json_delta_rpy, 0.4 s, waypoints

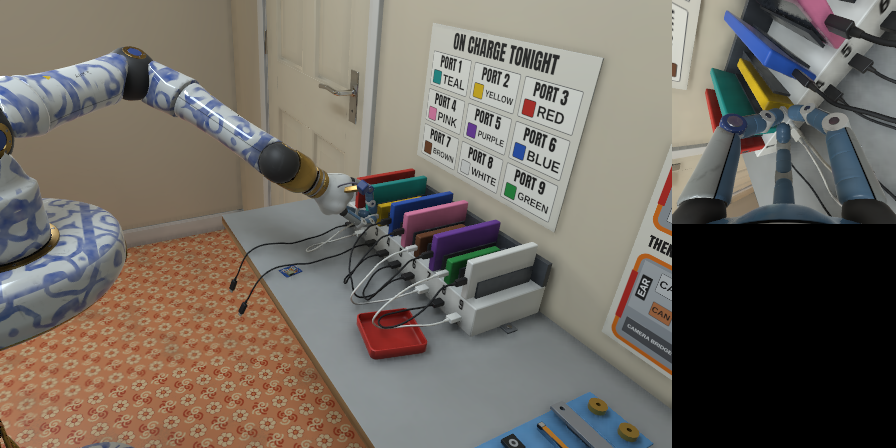R 719 28 877, 81 0 -58, -58 -3 -81, 10, tips 0 -9 145, 13 6 146, -13 7 147. Base. Camera 198 -784 1367, 42 77 -47, 89 -46 4

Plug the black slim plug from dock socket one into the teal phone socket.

{"arm": {"position": {"x": -22.7, "y": 0.2, "z": 22.7}, "grip": 0.13, "thumb": {"thumb_x": 0.0, "thumb_y": -8.4, "thumb_z": 2.0}, "index": {"index_x": 3.1, "index_y": 2.1, "index_z": 0.0}, "middle": {"middle_x": -3.0, "middle_y": 2.0, "middle_z": 0.0}}, "base": {"forward": -0.1, "left": 0.0, "turn_left": 0.0}}
